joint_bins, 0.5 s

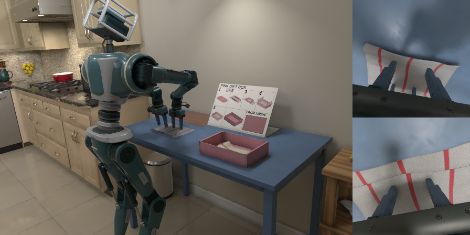R joints 78 4 -114 70 89 -64 -113, 460 5 815, -4 0 -100, 0 -100 0, 60. L joints 57 18 -89 113 49 -93 92, 334 6 868, 15 -1 -99, 1 100 -1, 60. Torso joints 457. Base. Camera -709 -1260 1374, 65 71 -28, 72 -69 -7

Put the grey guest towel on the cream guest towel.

129 124 125 119 135 129 121 138 128 128 128 128 128 128 128 138 127 128 128 128
